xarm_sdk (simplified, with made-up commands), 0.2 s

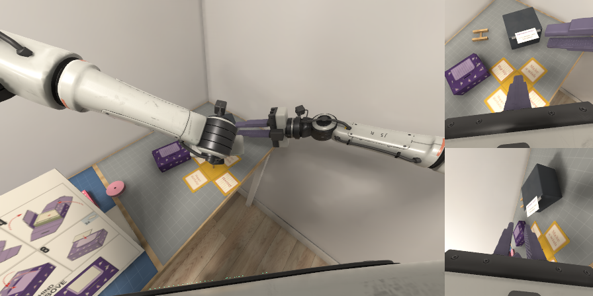R 562 -118 995, 47 81 -36, -18 -31 -93, 26. L 481 -25 968, 57 -3 -82, -4 -100 0, 0. Base. Camera 148 -8 1362, 66 -7 -75, -11 -99 0
right.set_servo_cartesian([562.5, -118.2, 995.3, -110.9, 0.0, -30.5])
right.set_gripper_position(176)
left.set_servo_cartesian([481.2, -24.9, 968.2, 179.9, -34.9, -2.5])
left.set_gripper_position(0)
base.move(0.0, 0.0, 0.0)

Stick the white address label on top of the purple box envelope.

right.set_servo_cartesian([577.3, -128.2, 973.2, -107.5, 0.0, -30.5])
left.set_servo_cartesian([493.9, 10.9, 970.7, 180.0, -34.6, -11.1])
left.set_gripper_position(93)
base.move(0.0, 0.1, 0.0)
